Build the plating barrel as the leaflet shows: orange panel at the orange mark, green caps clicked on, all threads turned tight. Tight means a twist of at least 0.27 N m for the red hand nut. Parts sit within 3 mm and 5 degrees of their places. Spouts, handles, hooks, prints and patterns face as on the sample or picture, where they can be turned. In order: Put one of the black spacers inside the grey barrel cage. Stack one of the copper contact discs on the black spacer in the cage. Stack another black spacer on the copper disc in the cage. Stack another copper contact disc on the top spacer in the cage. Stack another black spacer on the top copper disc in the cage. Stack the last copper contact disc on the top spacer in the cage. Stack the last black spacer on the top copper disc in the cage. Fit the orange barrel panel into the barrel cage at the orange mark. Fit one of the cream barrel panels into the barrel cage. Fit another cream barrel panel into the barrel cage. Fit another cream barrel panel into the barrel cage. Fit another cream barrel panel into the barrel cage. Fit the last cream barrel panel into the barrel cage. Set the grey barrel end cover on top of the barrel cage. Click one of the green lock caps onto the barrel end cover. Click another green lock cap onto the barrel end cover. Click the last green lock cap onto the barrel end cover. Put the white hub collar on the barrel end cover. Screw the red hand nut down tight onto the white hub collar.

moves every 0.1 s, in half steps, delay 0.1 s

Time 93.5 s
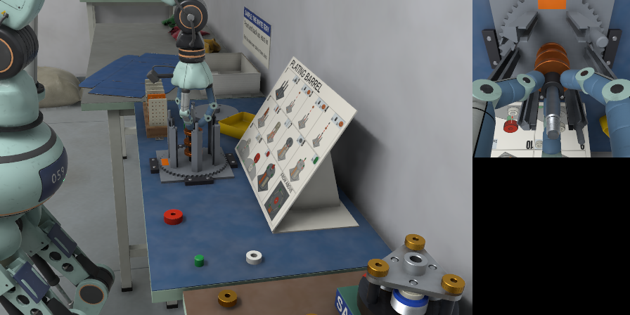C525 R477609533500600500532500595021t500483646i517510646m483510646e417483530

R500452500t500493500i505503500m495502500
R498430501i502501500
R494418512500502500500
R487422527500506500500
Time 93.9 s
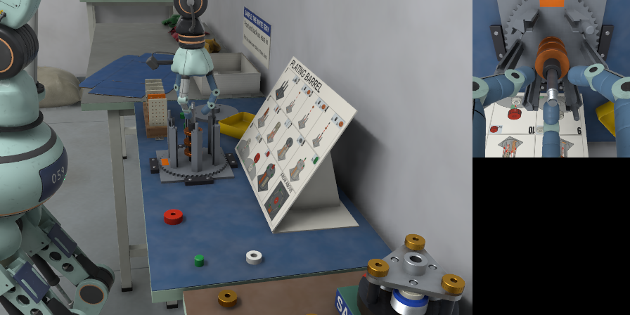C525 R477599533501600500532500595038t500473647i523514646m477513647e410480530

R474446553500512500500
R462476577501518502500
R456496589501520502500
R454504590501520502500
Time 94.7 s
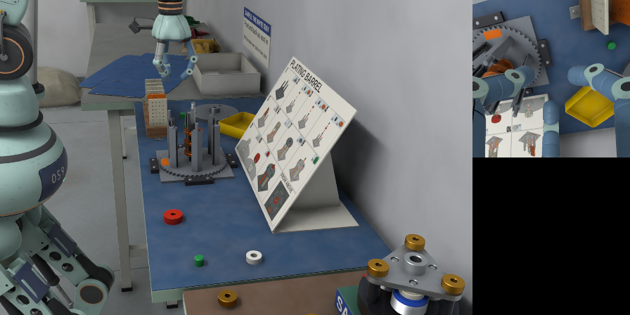C525 R461589563500600499554500584038t500473647i523514646m477513647e397476533

R456534586503522500500
R458540582501520502500
R466550569501518502500
R474554553503518500500
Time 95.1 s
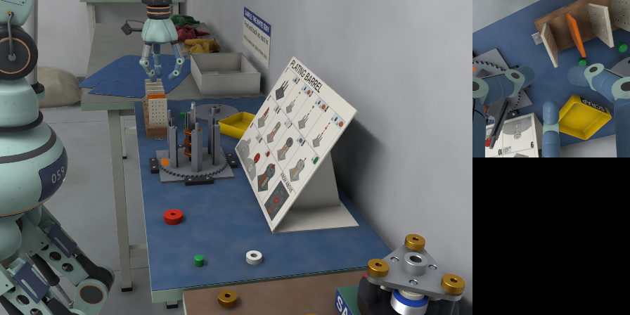C525 R452596582500600499567501574038t500473647i523514646m477513647e401477539

R485546531503512500500
R494530512503506500500
R497516502
R498506501500502500500
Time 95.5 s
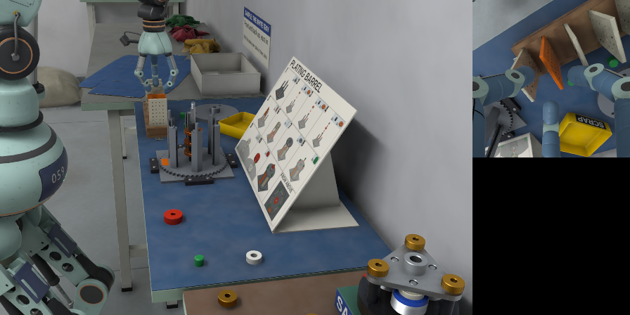C525 R448605589500600500574500567038t500473647i523514646m477513647e406480545

R500500500
hold
R500502500t500505500i496498500m504498500
R499512498
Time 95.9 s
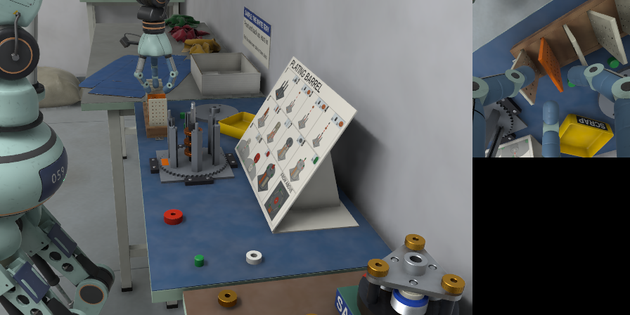C525 R448606589500600500574500567038t500473647i523514646m477513647e406480546

R500524497500502500500t500505500m504498500
R502530499t500504500i496498500m504498500
R502528499t500501500i499499500m502499500
R500516500t500504498i496497498m505497498
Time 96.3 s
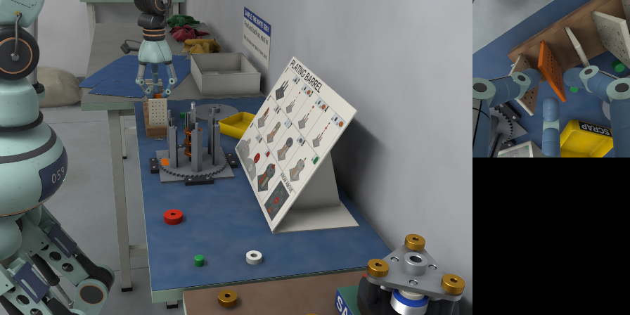C525 R448612589500600500575500566026t500480647i518511646m482511647e410482548

Rt500501500i498499500m502499500
Rt500504499i496498499m505497498
Rt500506498i492496497m508495496
Rt500503501i498499501m503499501
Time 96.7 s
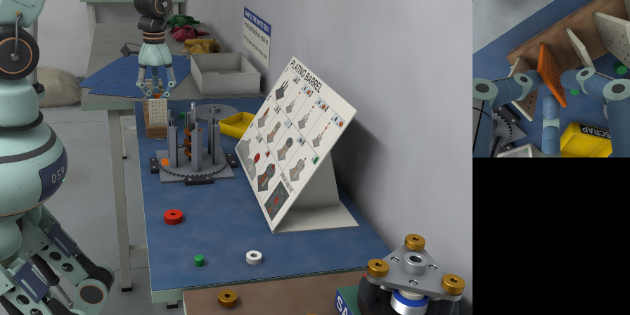C525 R448612589500600500575500566019t500483646i515509645m485509645e410482549

Rt500502501i499499502m501500502
Rt500501502i500500503m499500503
Rt500504501i497498501m503498501
Rt500505500i496497500m504497500
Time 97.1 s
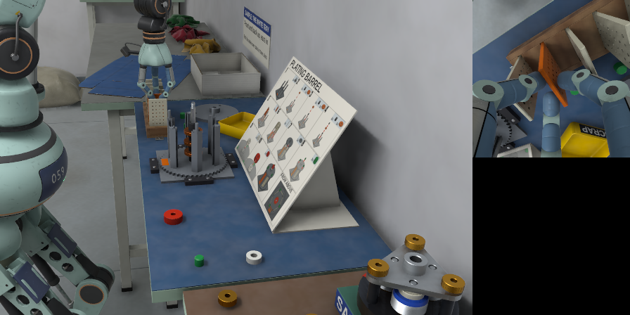C525 R448612589500600500575500566013t500486647i513508647m488507647e410482549

Rt500505500i495497500m505497500
Ri499499500m505497500
Rt500500499m505497499
Rt500503499i496497498m503499499
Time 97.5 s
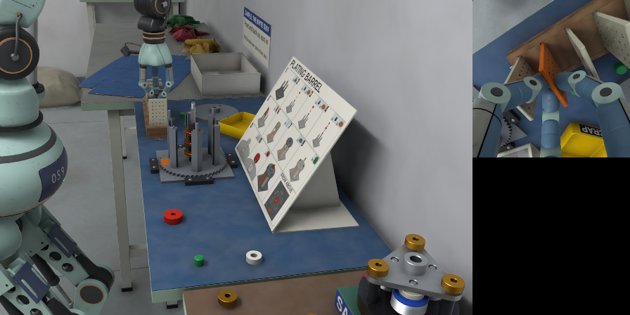C525 R448612589500600500575500566006t500490647i511507648m491504648e410482549

Rt500508496i487492493m509496494
Rt500514493i480489488m516491489
Rt500517490i477487484m520489485
R500498500t500516491
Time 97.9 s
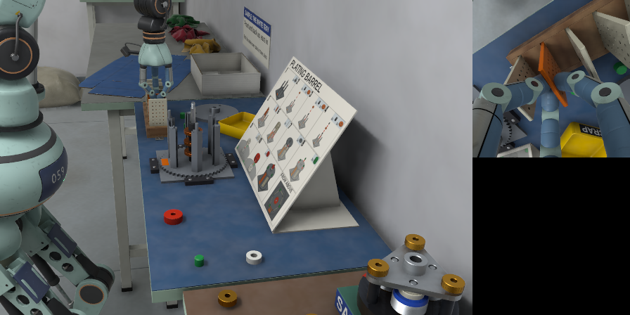C525 R448612589500600500575500566002t500492646i510506647m493503646e410482549

R500486500m519491487
R500470500500498500500
R500442500500494500500i478487485
R502418499500488500500
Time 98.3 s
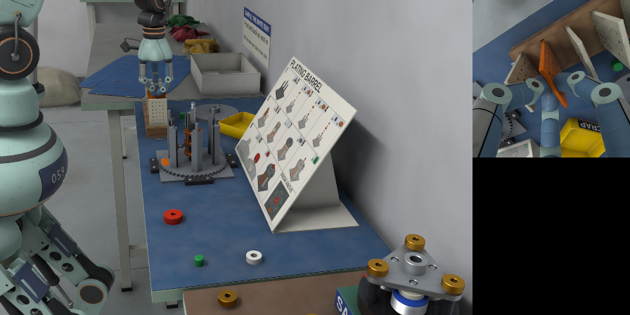C525 R448608589500600500574500567001t500493646i510506647m494502646e408481547

R500402497500476500500
R499396496500468500500
R501392494498464501500
R501394492498462501500
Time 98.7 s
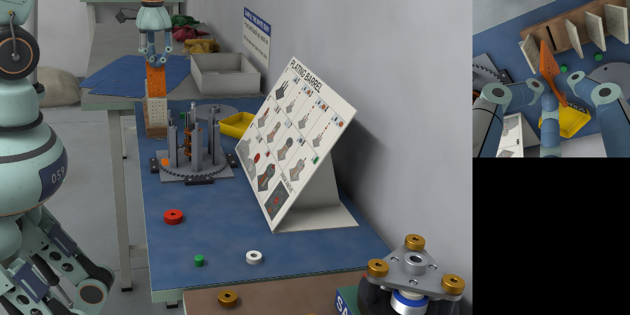C525 R448586588501600500560499580001t500493646i510506647m494502646e397476538

R503396488500462500500
R505394484500462500500
R506394478498464501500
R507398473498464501500
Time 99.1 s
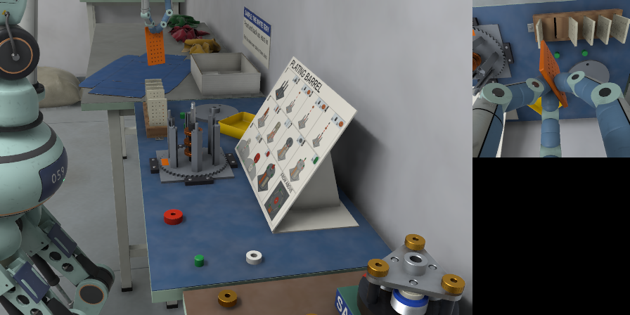C525 R449562585501600501534499594001t500493646i510506647m494502646e388474530

R510404463498462501500
R514412451500462500500
R520436432500464500500
R525462412497464500500
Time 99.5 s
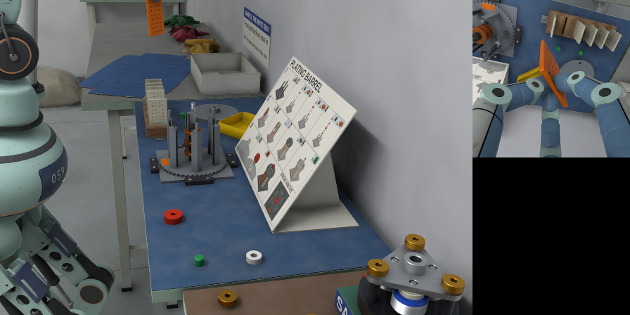C525 R452542576500600501507499600001t500493646i510506647m494502646e382473525

R528498406497462500500i478486484m519492487
R526532407497462500500
R524556414497462500500
R523572419499462498500
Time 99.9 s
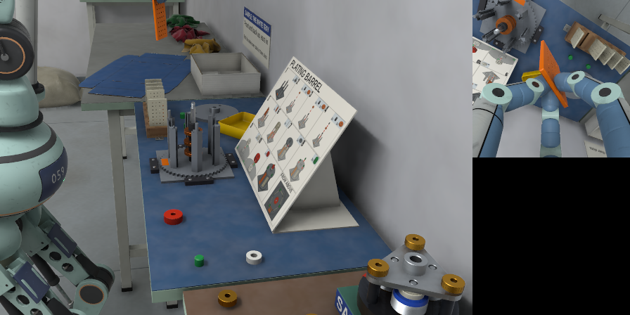C525 R457543556500600501478499598001t500493646i510506647m494502646e377473524

R522580428499464498500
R522586432497462500500
R520590439497462500500
R516592444499464498500m519493488
